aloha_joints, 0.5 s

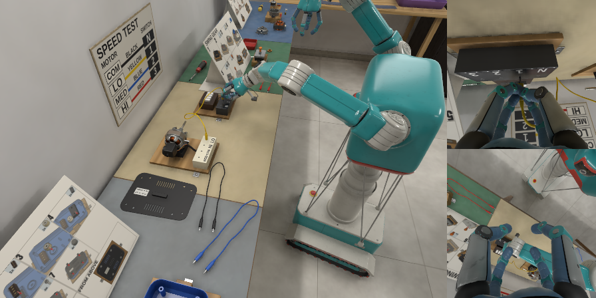R joints 135 32 -72 59 124 -115 -24, 416 -37 385, 0 0 -100, 0 100 0, 46, tips 0 -30 124, 30 0 123, 0 30 123, -30 0 123. L joints 116 25 -117 70 72 -56 49, 693 101 83, 72 20 -66, -62 62 -48, 1, tips 0 2 121, 7 0 123, 0 -13 121, -12 0 121. Torso joints 306. Base. Camera 215 1066 823, 32 -63 -71, -90 -44 -1
[2.021, 0.430, -2.037, 1.223, 1.259, -0.979, 0.852, 0.01, 0.000, 0.002, 0.121, 0.007, 0.000, 0.123, 0.000, -0.013, 0.121, -0.012, 0.000, 0.121, 2.351, 0.566, -1.265, 1.032, 2.173, -2.011, -0.416, 0.37, 0.000, -0.030, 0.124, 0.030, 0.000, 0.123, 0.000, 0.030, 0.123, -0.030, 0.000, 0.123, 0.306, 0.000, 0.000, 0.000]

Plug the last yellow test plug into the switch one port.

[2.031, 0.418, -2.068, 1.220, 1.275, -0.958, 0.865, 0.00, 0.000, -0.011, 0.112, -0.017, 0.000, 0.106, 0.000, 0.006, 0.109, 0.006, 0.000, 0.109, 2.353, 0.564, -1.265, 1.028, 2.173, -2.013, -0.418, 0.37, 0.000, -0.030, 0.124, 0.030, 0.000, 0.123, 0.000, 0.030, 0.123, -0.030, 0.000, 0.123, 0.305, 0.000, 0.000, 0.000]
